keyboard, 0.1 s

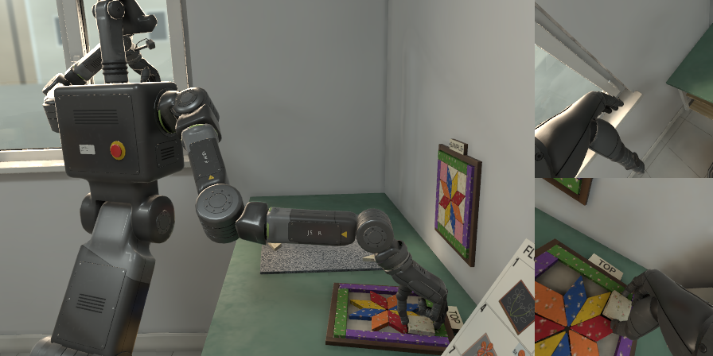R 289 493 778, -3 100 6, 97 5 -23, 29, tips 15 16 124, 15 77 126, 7 44 70, -10 41 63, -22 39 57. L -429 48 1608, 0 100 0, -39 0 -92, 96, tips 15 12 123, 21 -106 124, 4 -106 125, -13 -107 122, -28 -104 102. Base. Camera 527, -1 23 97, 100 4 0

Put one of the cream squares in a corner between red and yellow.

R> a1 w1 k1 l1 x15
